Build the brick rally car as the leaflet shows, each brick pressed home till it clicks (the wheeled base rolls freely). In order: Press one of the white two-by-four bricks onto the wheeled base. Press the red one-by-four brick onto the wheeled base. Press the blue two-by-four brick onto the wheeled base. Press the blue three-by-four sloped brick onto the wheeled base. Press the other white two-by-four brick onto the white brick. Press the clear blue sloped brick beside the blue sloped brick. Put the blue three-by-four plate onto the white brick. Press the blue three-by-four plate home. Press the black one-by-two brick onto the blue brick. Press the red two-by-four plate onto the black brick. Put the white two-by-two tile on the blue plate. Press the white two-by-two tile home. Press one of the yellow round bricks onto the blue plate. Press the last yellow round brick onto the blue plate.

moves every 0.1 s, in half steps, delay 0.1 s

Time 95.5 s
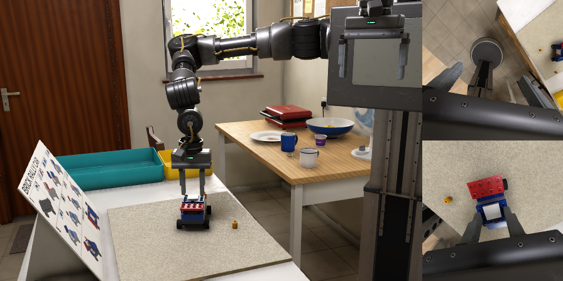C515 R484614530500600500400500507043e480516583 L588527477500600500418500557110e638436441

hold
hold
hold
R500502500
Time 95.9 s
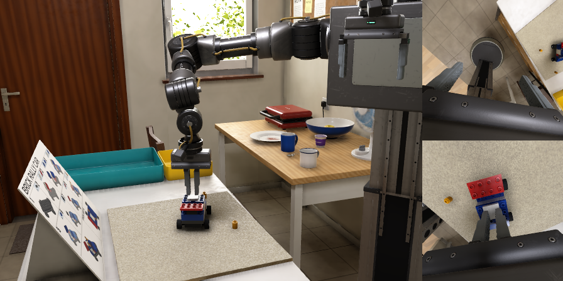C515 R484614530500600500400500507013e480516583 L588527477500600500418500557110e638436441

R500508500
R501512502
R501516502
R500516500
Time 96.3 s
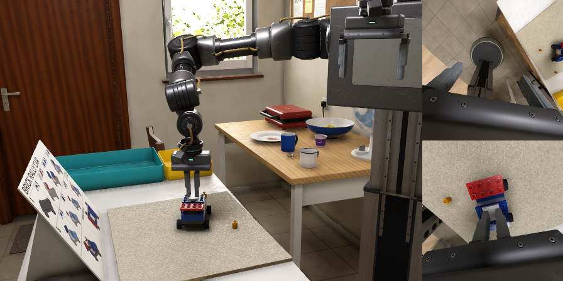C515 R484616531500600500400500507013e480516583 L588527477500600500418500557110e638436441

R500512500
R500514500e498498490
Re498498496
hold
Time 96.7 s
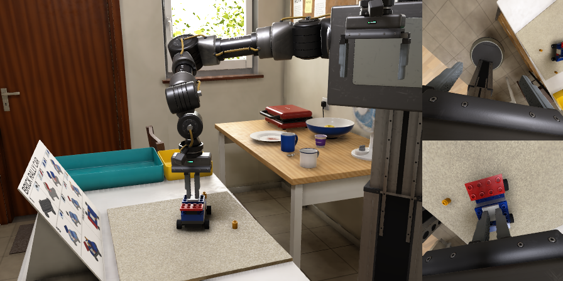C515 R484617530500600500400500507013e480516582 L588527477500600500418500557110e638436441

hold
hold
R500494504
R501476513
